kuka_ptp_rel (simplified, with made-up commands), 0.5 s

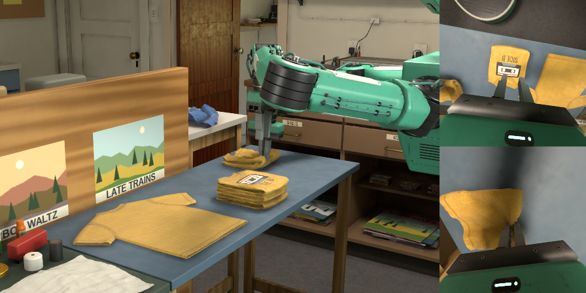R joints 85 15 -92 82 -97 85 154, 635 2 35, 5 0 -100, -100 -6 -5, 8. L joints 119 65 -106 122 104 -92 56, 467 310 196, 1 1 -100, 1 100 1, 25. Torso joints 490. Base. Camera -327 1707 579, 54 -80 -25, -83 -56 1

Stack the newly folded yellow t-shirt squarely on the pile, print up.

R: PTP_REL {A1 2.99, A2 -0.84, A3 1.97, A4 -2.53, A5 2.53, A6 2.97, A7 -2.03}
R: GRIP(7.5)
